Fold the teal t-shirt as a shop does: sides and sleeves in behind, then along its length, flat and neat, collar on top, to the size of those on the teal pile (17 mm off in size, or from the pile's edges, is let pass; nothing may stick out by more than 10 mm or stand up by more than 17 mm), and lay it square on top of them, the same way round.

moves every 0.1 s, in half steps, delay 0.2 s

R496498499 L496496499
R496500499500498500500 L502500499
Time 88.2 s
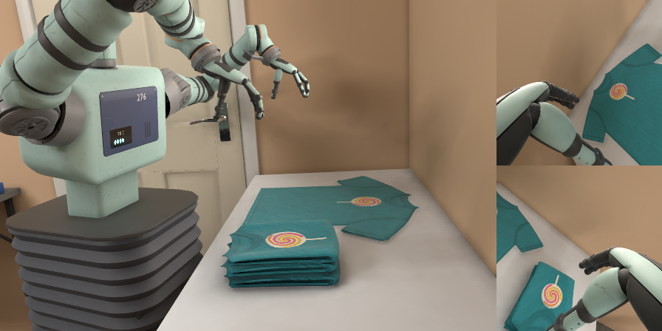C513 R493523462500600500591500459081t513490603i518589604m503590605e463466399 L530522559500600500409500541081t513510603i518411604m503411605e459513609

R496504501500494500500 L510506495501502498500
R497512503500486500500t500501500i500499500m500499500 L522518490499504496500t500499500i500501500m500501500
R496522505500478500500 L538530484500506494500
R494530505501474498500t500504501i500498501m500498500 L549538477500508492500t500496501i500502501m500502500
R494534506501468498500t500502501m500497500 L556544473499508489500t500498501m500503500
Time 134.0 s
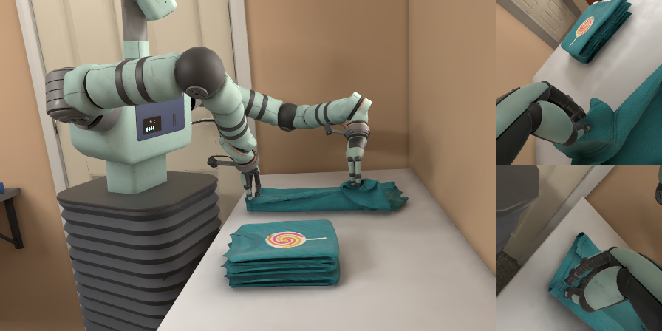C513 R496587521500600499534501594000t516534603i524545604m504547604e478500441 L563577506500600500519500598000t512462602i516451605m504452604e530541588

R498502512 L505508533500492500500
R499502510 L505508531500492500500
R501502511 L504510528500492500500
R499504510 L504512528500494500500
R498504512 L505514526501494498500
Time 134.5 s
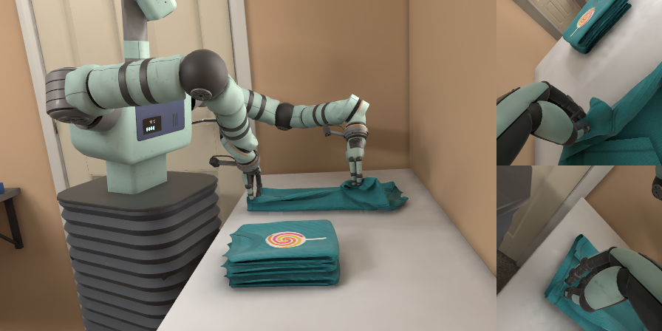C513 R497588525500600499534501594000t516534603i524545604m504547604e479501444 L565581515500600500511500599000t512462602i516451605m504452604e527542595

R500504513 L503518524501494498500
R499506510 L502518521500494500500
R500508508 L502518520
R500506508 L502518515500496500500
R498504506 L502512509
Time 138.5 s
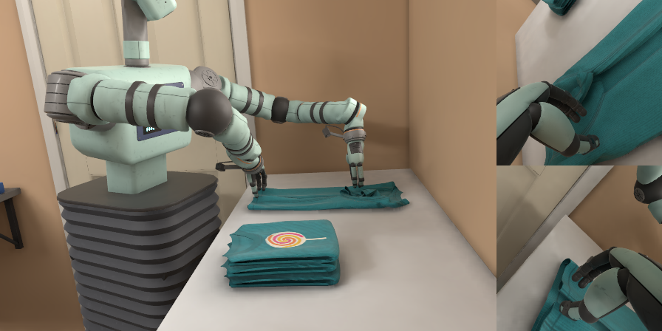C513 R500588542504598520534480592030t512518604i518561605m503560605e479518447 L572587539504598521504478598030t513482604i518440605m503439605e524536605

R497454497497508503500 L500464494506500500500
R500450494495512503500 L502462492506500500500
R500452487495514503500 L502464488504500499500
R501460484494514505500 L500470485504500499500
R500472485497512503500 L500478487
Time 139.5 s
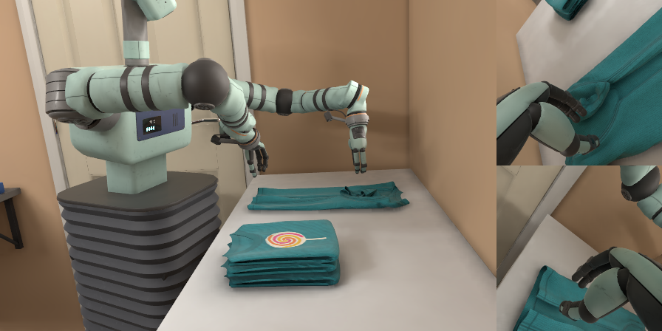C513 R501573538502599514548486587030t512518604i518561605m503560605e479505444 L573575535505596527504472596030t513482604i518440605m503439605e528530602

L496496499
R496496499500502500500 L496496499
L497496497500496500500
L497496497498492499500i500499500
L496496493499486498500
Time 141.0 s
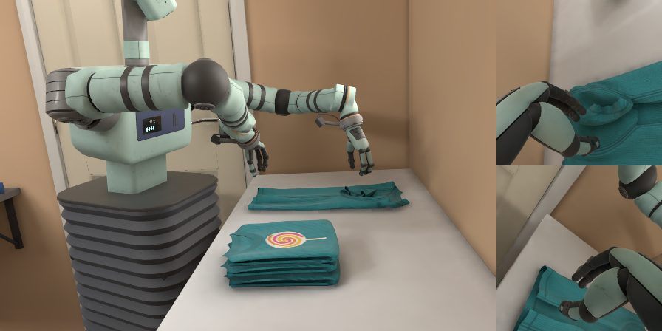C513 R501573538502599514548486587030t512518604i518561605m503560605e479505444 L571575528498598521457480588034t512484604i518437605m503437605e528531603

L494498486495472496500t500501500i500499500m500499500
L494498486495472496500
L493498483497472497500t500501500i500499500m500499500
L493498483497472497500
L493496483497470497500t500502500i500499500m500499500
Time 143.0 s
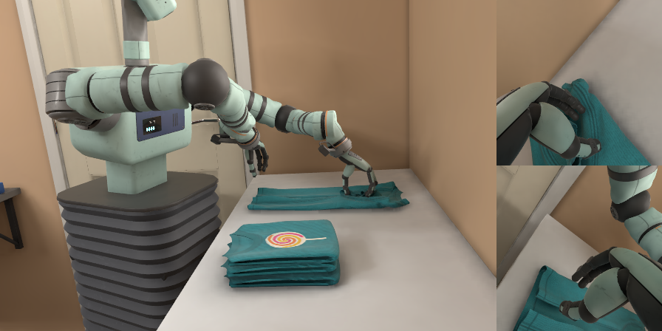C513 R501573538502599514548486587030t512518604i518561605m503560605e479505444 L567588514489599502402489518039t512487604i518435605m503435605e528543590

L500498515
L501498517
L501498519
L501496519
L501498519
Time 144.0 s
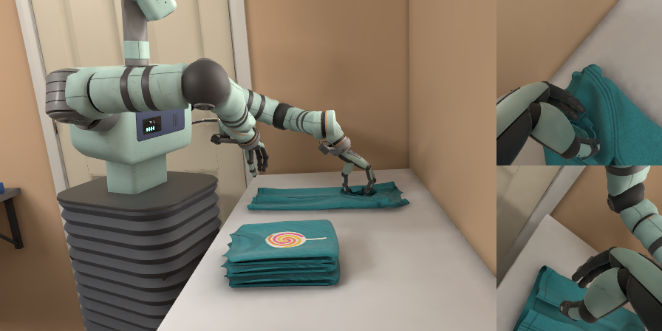C513 R501573538502599514548486587030t512518604i518561605m503560605e479505444 L569589524490600502402490517039t512487604i518435605m503435605e526541598

L502498520502498501500
L501498517502496501500
L502498515
L501496511
L500496506
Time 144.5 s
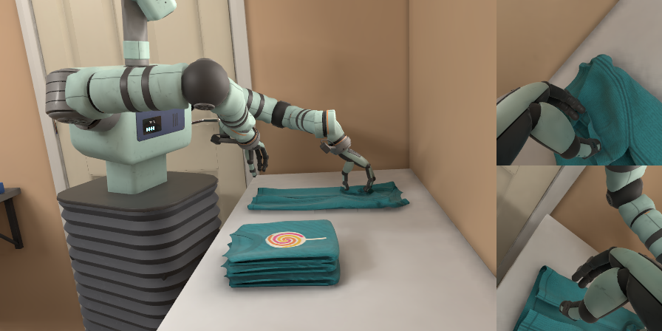C513 R501573538502599514548486587030t512518604i518561605m503560605e479505444 L570589529490599502402489515039t512487604i518435605m503435605e525540602

hold
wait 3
L498498499
L499498502
L500500506498502499500
L503500509498506499500
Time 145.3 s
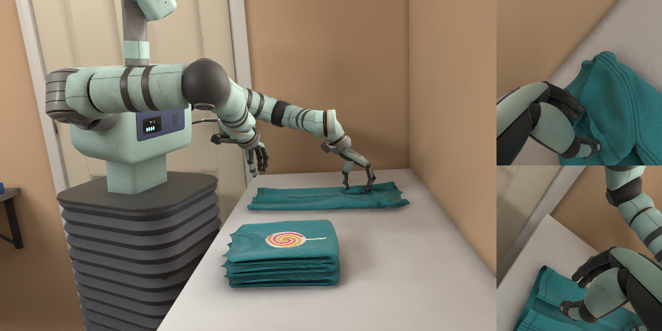C513 R501573538502599514548486587030t512518604i518561605m503560605e479505444 L571589530490599502402489515039t512487604i518435605m503435605e524540602

L505500510500506500500
L507500511502506499500
L507498511502506499500
L507498512502504501500
L509498513502504501500
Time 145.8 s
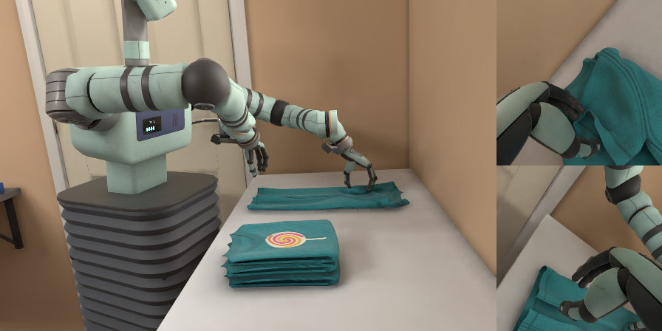C513 R501573538502599514548486587030t512518604i518561605m503560605e479505444 L573590532490599503403490520039t512487604i518435605m503435605e524539605

L509496513502506499500
L509496511502506499500
L509496511502506499500
L509494513502506499500
L509494513502504501500
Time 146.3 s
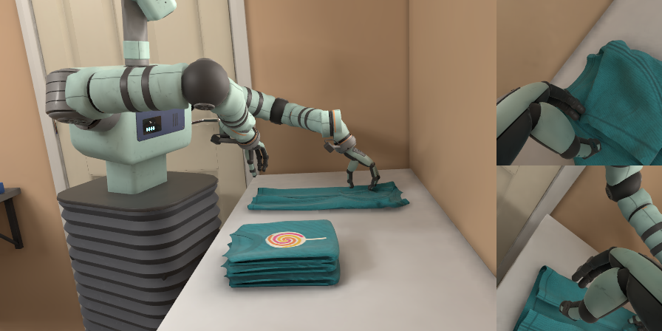C513 R501573538502599514548486587030t512518604i518561605m503560605e479505444 L576590536490599505404489525039t512487604i518435605m503435605e523537606

L507496512502504501500
L507494512502506499500
L507494511
L506496508500504500500
L502496507
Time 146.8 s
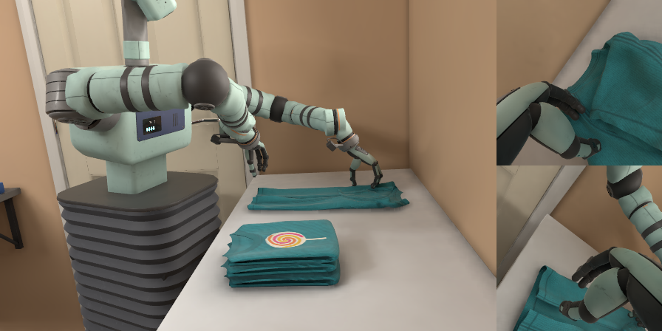C513 R501573538502599514548486587030t512518604i518561605m503560605e479505444 L579590540491599508405489529039t512487604i518435605m503435605e523536608

L501494504502502499500
hold
L498496499500500500500
hold
hold
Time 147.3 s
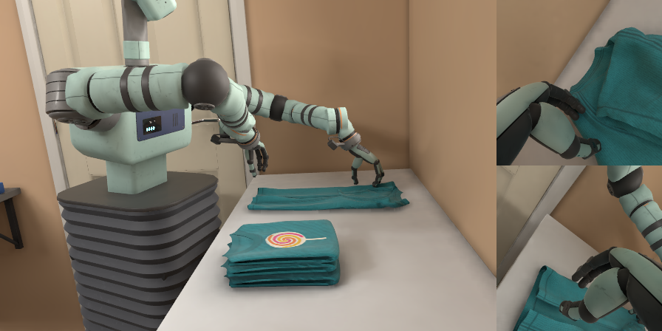C513 R501573538502599514548486587030t512518604i518561605m503560605e479505444 L580590541491599509406489531039t512487604i518435605m503435605e523535608

R499498498 L496488499500504500500
R502498494498498499500 L495476496501508498500
R505498489498496499500 L494462492499514496500
R508498486496496499500 L493454489497520497500
R507500483496496499500 L494462486497526497500
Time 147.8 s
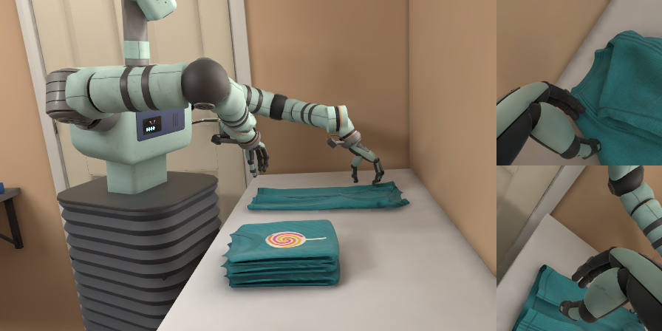C513 R502573538502599513547487587030t512518604i518561605m503560605e479504444 L580587541492599509407490535039t512487604i518435605m503435605e523533610

R509500484496496499500 L493474481496528499500i500501500
R509500484496496501500 L490482478498530499500
R507502485 L488484478498530499500t501499500m500501500
R507502485498496499500 L486486477496530499500
R507502485496496499500 L485486474496530499500
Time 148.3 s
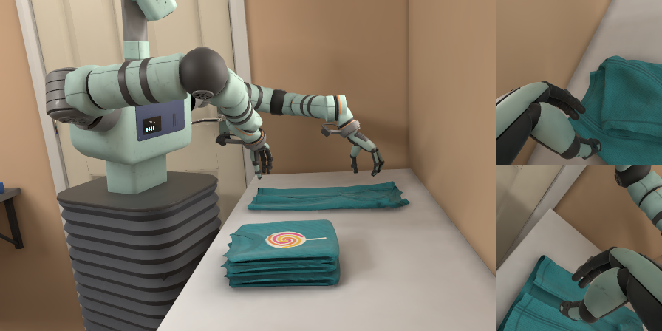C513 R505573533502599510544490589030t512518604i518561605m503560605e479499444 L578579536496600508419493558039t512487604i518435605m503435605e524530610

R505502489496496499500 L483488474498530499500t500499500
R503504489498496501500e500476513 L483490474498530499500
R503504489498496501500e501470519 L485492473496530499500t500495500i500503500m500502500
R505504489496496499500e501472519 L485492473496530499500t500499500i500501500m500501500
R503504489496496499500e501476519 L483494474498530499500t500495500i500503500m500502500
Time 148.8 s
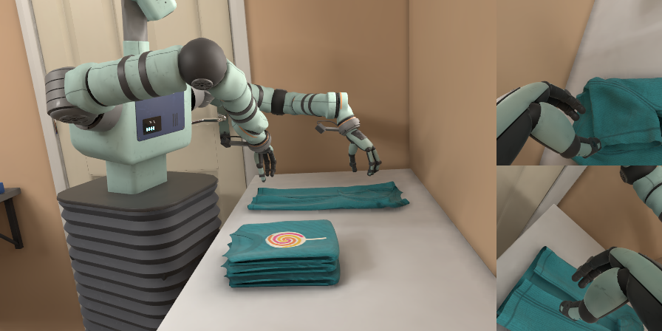C513 R507575530501600508541492591030t512518604i518561605m503560605e479493447 L574577529499600506439495579037t513485604i518436605m503436605e525531609

R504504487e501480519 L483496474498530499500t499500500i500500501m500501500
R506504487498498501500e500488513 L485496473498530499500t500501500
R503506489496496501500e501492511 L487498475498530501500t500501500
R501504490 L487500475498530501500t500501500i500501500
R499500496 L487502475498528501500i500501499
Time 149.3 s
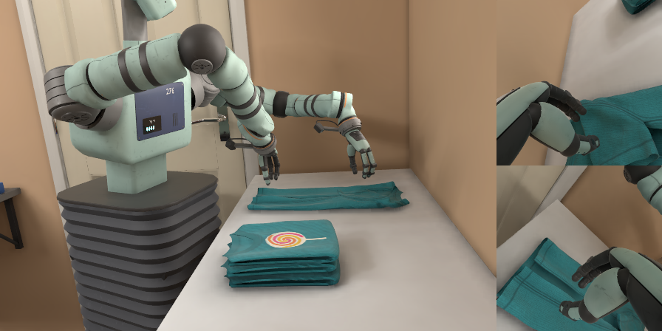C513 R510577526501600505538495593030t512518604i518561605m503560605e479488450 L571577522501600504464497593033t513483604i518437606m503438605e526533604

R497500497 L490500484498518499500
hold
hold
hold
hold
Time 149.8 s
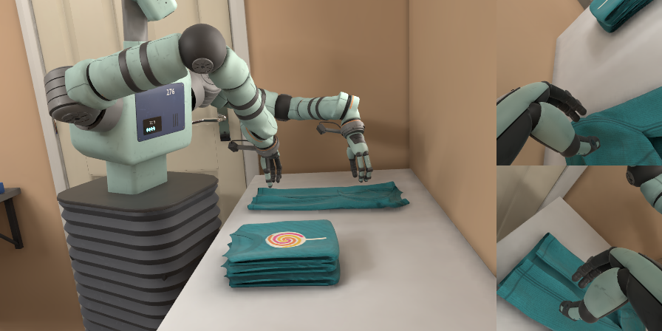C513 R510578525501600504537496593030t512518604i518561605m503560605e479489450 L569578518501600502481499598033t513484604i518438605m503438605e527535602

hold
R496498501
hold
R494498500
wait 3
R492498498 L495498494500502500500t500498500i500501500m500501500
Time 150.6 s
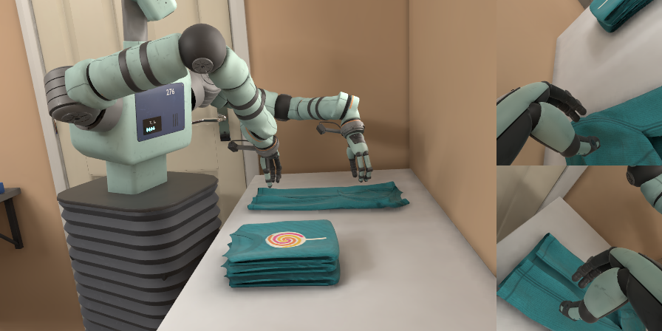C513 R510578525501600504537496593030t512518604i518561605m503560605e479489450 L569578518501600502480499598033t513484604i518438605m503438605e527535602

R490500497498502499500 L493500488500508500500t501491498i500505499m500503499
R487506494498506499500 L489504480500514500500t500497500i500501500m500501500
R486510492498508499500e501504502 L487510473499518502500t501491498i500505499m500504499
R484518491498508501500 L486518471499524502500t500504501i500498501m500500501
R486524492496510501500 L487524473498528501500
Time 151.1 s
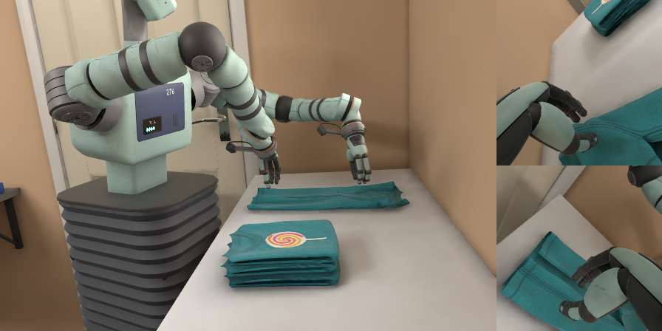C513 R509580524501600503540497591030t512518604i518561605m503560605e479488450 L567579514500600501490499599025t513478604i518441605m503440605e528537598

R490530493496508499500 L489530482498524501500m500498500
R493532496498506499500 L493534489500518500500i500499500
R494536498 L495536496500512500500
R494536500 L494534498500506500500
R496528501 L496526499
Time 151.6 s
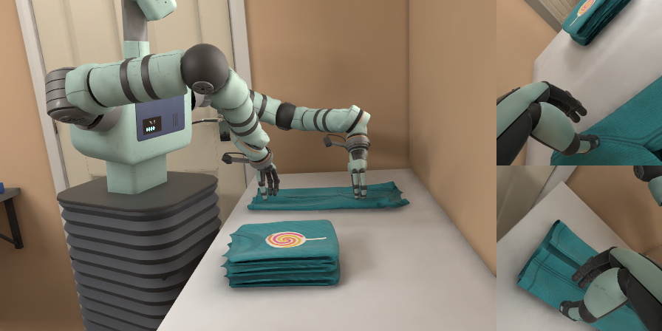C513 R507589523500600500546500589030t512518604i518561605m503560605e480500446 L566589509499600500510500600030t513482605i518439605m503439605e528542591

R496516499 L496516499501502498500
R496506499 L496506499
R496500499
L498498499
hold
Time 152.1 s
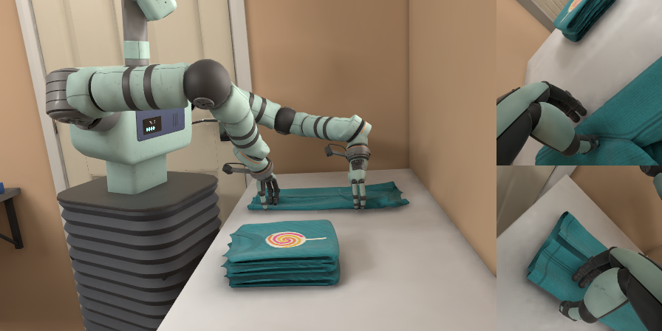C513 R507594523500600500546500589030t512518604i518561605m503560605e480505446 L565594509500600501511499599031t513482605i518439605m503439605e527545590

Lt499500500
hold
R498496499
R501496498
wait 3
R496498501
R496500501
R496500499 L498498499
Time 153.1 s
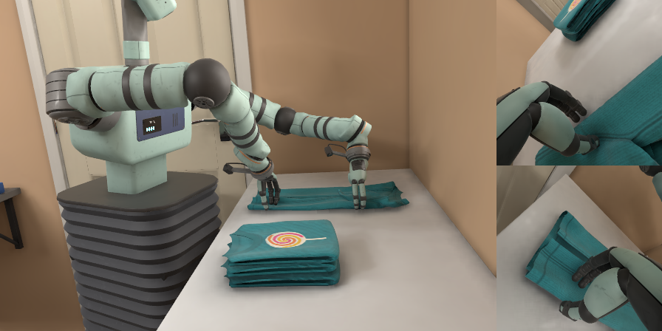C513 R507593523500600500546500589030t512518604i518561605m503560605e480505446 L565594509500600501511499599031t513482605i518439605m503439605e527545590

R498500499 L498500499
R498502499 Lt500499499
R496502499
R496500499
R496502499
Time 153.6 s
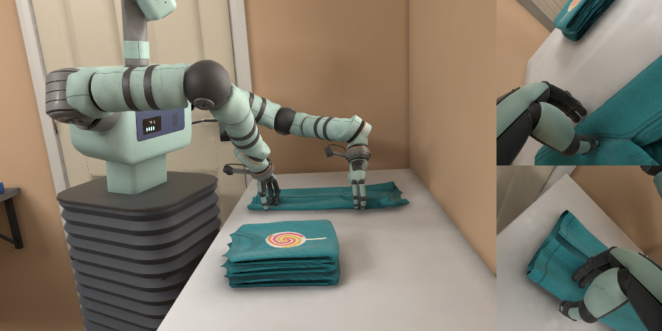C513 R507594523500600500546500589030t512518604i518561605m503560605e480506446 L565594509500600501511499599030t513482604i518439605m503439605e527545590

L496498499t500501500
R498502499t501512498i500492498m500496499 Lt500493499i500505499m500502499
Rt502523493i500485496m500492498 Lt500499501i500502500m500502500
R496502499t503530489i499480494m500490497 L498498499t500496500i500503500
Rm500491498 Lt501485497i499510498m500505499
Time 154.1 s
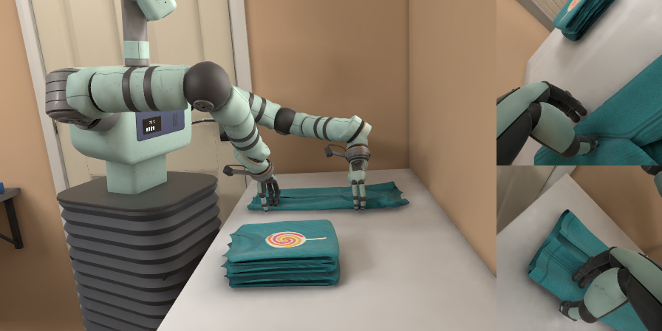C513 R507595523501600500546499589022t513523603i518557604m503558604e480506446 L565594509500600501511499599027t513480604i518441605m503440604e527545590

Rt501508497i500493498m500496499 Lt503473490i499518494m500510497
R496500499t501502501i500496500m500498501 Lt503474490i499517494m501510497
Rt500499502i501497501 L498500499t501488496i500508498m500506499
Rt500497502i500499501m500499501 Lt500497500i500504500m500502501
R496502499t500497502 Lt500500501i500502500m500500501
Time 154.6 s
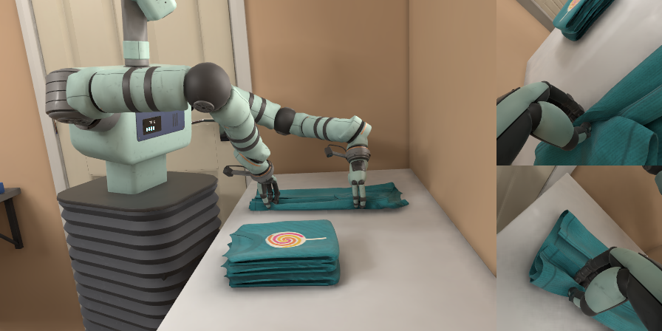C513 R507595523500600500546499589002t513536601i517549603m503551603e480507446 L565594509500600501511499599002t514465600i517452603m504449602e527545590

Rt500497501m500499501 Lt499501501i500502500m500501501
Rt500497501i500501501m500500501 L498498499t499502501i500501500
Rt500497501i500502501 L498500499t499503502i500500501
Lt499503502
R497502497t500498501 Lt499504501
Lm500500501
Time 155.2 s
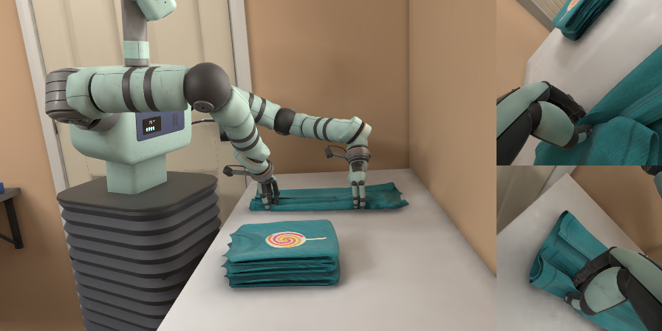C513 R507595523501600500546499589007t513529604i517548604m503550604e480507446 L565595509500600501511499599005t513468603i517451605m503449604e527545589

R498502499t500499500i501503501 Li501500500
Rt500498500i501504501m500502501 Lt500504501i501498500m500498500
Rt500496500i501506501m500504501 Lt500506501i500495500m500497500
Lt500507501i500495500m500496500
Ri500507501m500504501 Lt499507501
R498500499i500507501m500504501 Lt499507501
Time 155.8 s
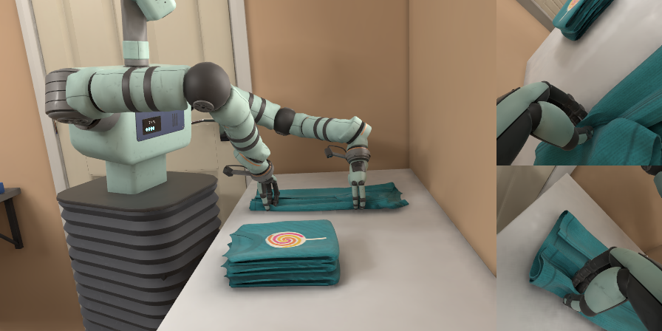C513 R507595523501600500546499589012t513526604i518549604m503551604e480506446 L565595509500600501511499599011t513471603i518448605m503447605e527545589

Rt500503500i500502501m500501501 Lt500498500i500502500m500502500
R498502499t501512497i500494499m500497500 L498500501t501485496i499509497m500506498
Rt500501500i500500501m500500501 Lt500500501i500501500m500501500
Rt501510497i500495498m500497499 Lt501491498i500506499m500504499
Rt502515494i499491496m500495498 Lt502484493i500511496m500506498
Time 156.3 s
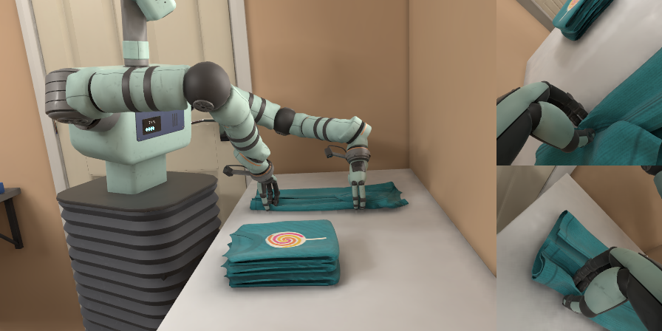C513 R507595523501600500546499589008t513530603i518550604m503552604e480506446 L565595509500600501511499599006t513468602i517451604m503449604e527545590

Ri499492497 Lt502480491i499514495m501508497
Rt502519491i499489495m500494498 L498500499t503478488i499515493m501509496
Rt503522489i500486494m501492497 Lt503477488i499516493
L498498499m500509497
R496502499t504523488i500485494m501491497
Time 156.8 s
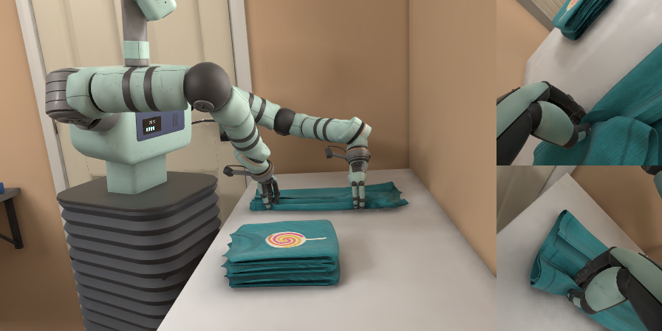C513 R507595523501600500546499589001t513535602i517548603m503550604e480506446 L565595509500600501511499599001t514465602i517452604m504451604e527545590

R496502499 Lt503476487i499517492m500510496
Ri498484493 L498500499i499518492
Rt503524487m500490496 Lt503475487
Lm500510495
R496500499t502525486i493487494
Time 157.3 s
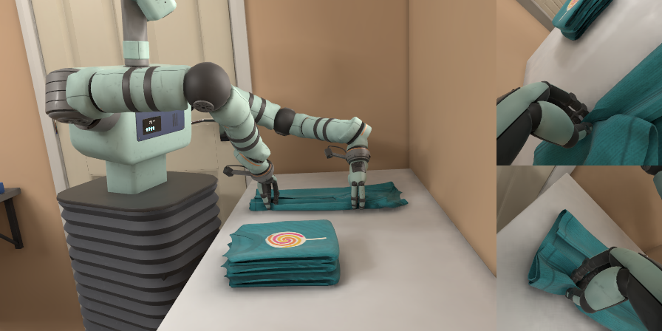C513 R507595523501600500546499589000t514535603i524545603m504549604e480506446 L565595509500600501511499599001t515466603i521453604m504452605e527545590

Rm500490496 Lt502474486m500511495
hold
Ri495486493
Rt504526486 Li496518491
hold
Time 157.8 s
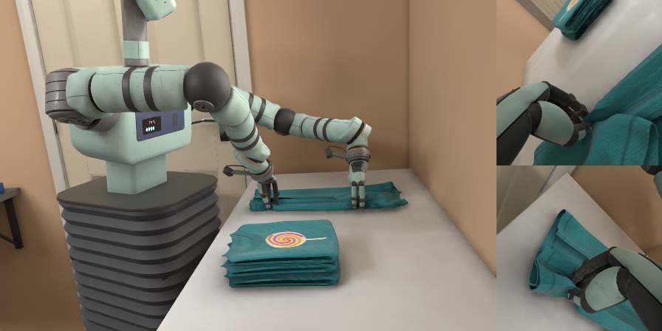C513 R507595523501600500546499589000t513535603i521545604m504548604e480506446 L565595509500600501511499599001t514466603i520453604m504452605e527545590

hold
Ri494487494
hold
Ri495486493
Ri500484492
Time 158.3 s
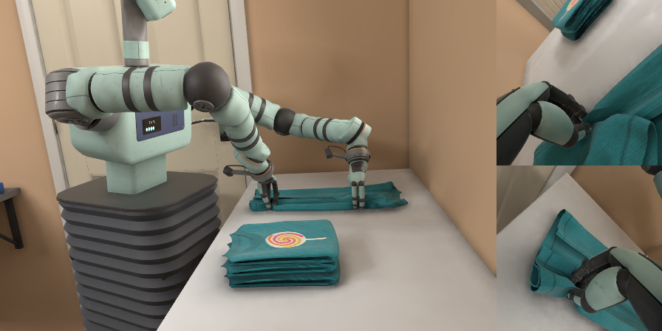C513 R507595523501600500546499589000t509535602i517545604m504548604e480506446 L565595509500600501511499599001t514466603i518453604m504452605e527545590

hold
Rm500490496
hold
L498498499
R497498495 L499496496
R495496490 L498494491
R493496481 L496494484498500499500
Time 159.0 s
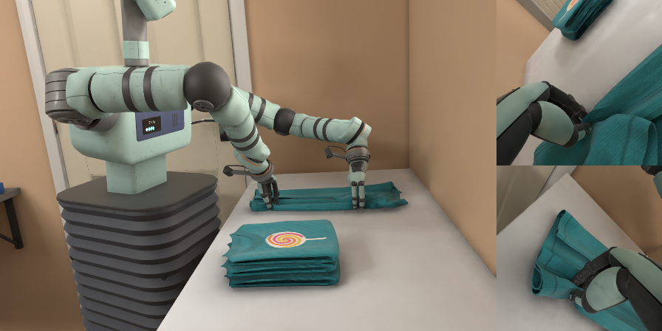C513 R507595523501600500546499589000t509535602i517545604m503548604e480506446 L565595509500600501511499599001t514466603i518453604m504452605e527545589

R493494475 L495494475
R492496470 L492494470
R489498467 L491496466
R490498464 L493496467
R490498464499500502500 L494496465
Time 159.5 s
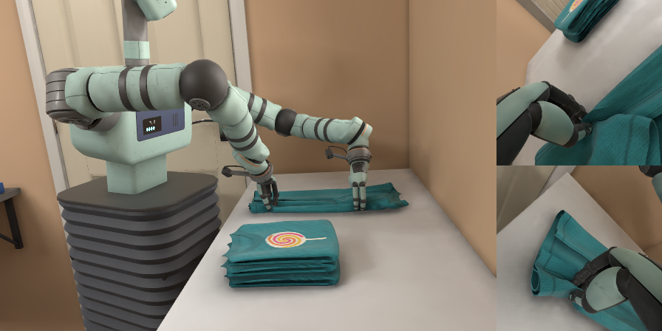C513 R506594517501600500546500589000t509535602i517545604m503548604e478505440 L564594503500600500512500599000t514466603i518453604m504452605e528546585

R492498464 L492496464
R493498462 L492496464
R491498462 L492496464
R489498461 L490498464
R491498462 L492496464
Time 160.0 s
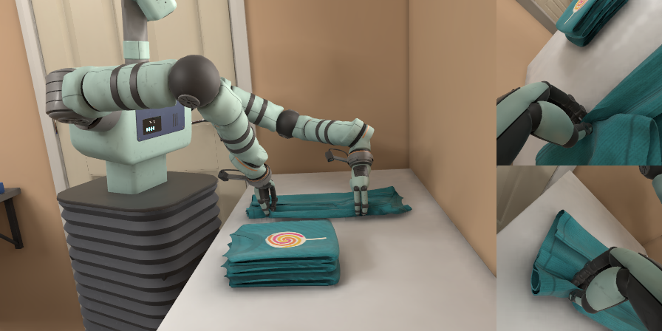C513 R504594506500600500546500589000t509535602i517545604m503548604e474502433 L563594494500600500511500599000t514466603i518453604m504452605e529546577

R491498462 L492496464
R490498464 L493498462
R490498464 L491498462
R491498462 L490496464
R492498464 L491496466
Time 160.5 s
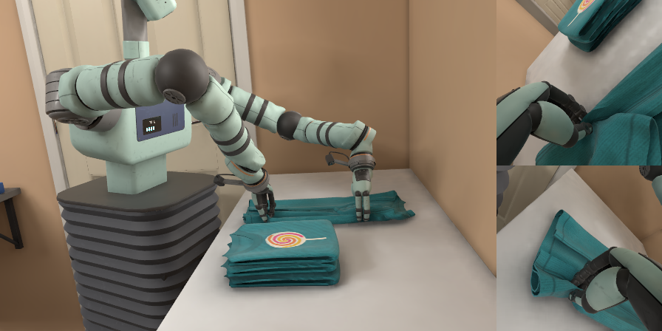C513 R502594496500600500546500589000t509535602i517545604m503548604e470500426 L561594484500600500511500599000t514466603i518453604m504452605e529546568

R491498468 L493498469
R491498474 L493498475
R494500484 L494500484
R495502490 L497500491
L497498495
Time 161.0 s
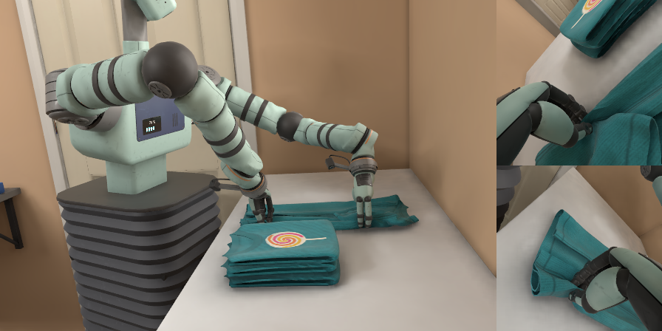C513 R501594487500600500546500589000t509535602i517545604m503548604e468497422 L560594475500600500511500599000t514466603i518453604m504452605e529546561

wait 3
Rt506523489i499486494m501492497 Lt502477489i498516493m500509496
Rt505511496i500493498m500496499 Lt501488496i499509497m500505498
Rt503495501i500505501m500503500 Lt499504501i499498500m500497500
Rt503491502i500508501m500505501 Lt499508501i499495500m500495500
Rt503490502i500509501m500505501 Lt499509501i499494500m500495500
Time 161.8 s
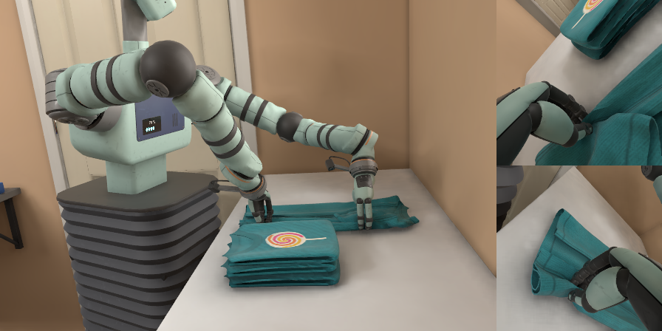C513 R500595486500600500546500589000t510534603i518545604m503548605e467497422 L559595474500600500511500599002t514466603i518452605m504452605e529546560

Rt502492501i500507501m500505501 Lt499509501
Rt501497500i499505501 L498498501t499507501i500499500m500499500
Lt499507501i500499500m500499500
Rt500498500i500506500m500505500 Lt499508501i500498501m500497500
Ri500506500m500505500
